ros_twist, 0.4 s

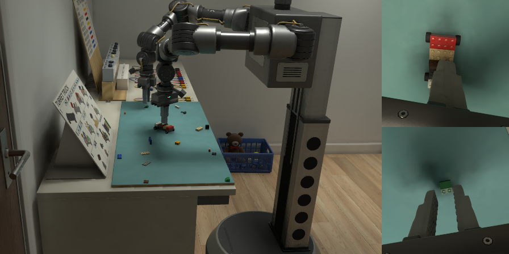R 569 -316 50, 0 0 -100, -39 -92 0, 22. L 500 -8 62, 0 0 -100, 78 62 0, 0. Base. Camera 609 1610 668, -13 -92 -36, -99 12 4

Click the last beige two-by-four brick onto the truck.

right_twist: {linear: {x: 0.000, y: 0.000, z: 0.000}, angular: {x: 0.00, y: 0.00, z: 0.00}}
right_gripper: {position: 0.022}
left_twist: {linear: {x: -0.080, y: -0.003, z: 0.013}, angular: {x: 0.00, y: 0.00, z: -1.81}}
left_gripper: {position: 0.038}
cmd_vel: {linear: {x: 0.000, y: 0.000}, angular: {z: 0.000}}
